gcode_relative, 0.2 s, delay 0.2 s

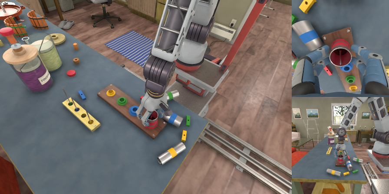R 720 79 70, 0 -1 -100, 97 -26 0, 54, tips 18 -35 147, 18 35 147, -18 35 147, -18 -35 147. Camera 1034 262 623, -52 -37 -77, -64 77 6

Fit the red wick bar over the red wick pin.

G91 G1 X-5.0 Y-5.2 Z29.6 A0.0 B0.0 C1.0 S53.1
M100 (index) 0.0 -0.9 0.0
M100 (middle) 0.0 -1.7 0.4
M100 (ring) 0.0 1.3 0.7
